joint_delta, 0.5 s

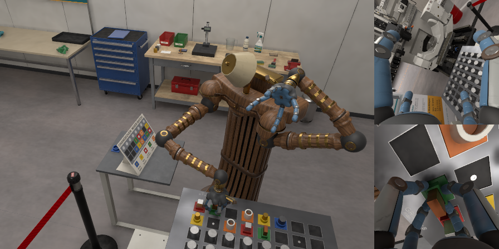R joints 0 85 -99 105 -97 82 -39, 455 209 923, 0 0 -100, 82 -57 0, 55, tips 0 -38 179, 26 0 178, 0 37 179, -24 0 178. L joints 98 112 1 131 -75 100 -39, 336 339 1656, 95 16 -28, 10 -97 -22, 195, tips 0 110 179, 110 0 179, 0 -110 179, -110 0 179. Torso joints 331. Base. Camera 1315 805 2346, -56 -57 -61, -73 68 3

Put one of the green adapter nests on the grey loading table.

R520543544524552532503484t500523489i473500483m500467483r525501484 L500501501500501500501500 B500500500
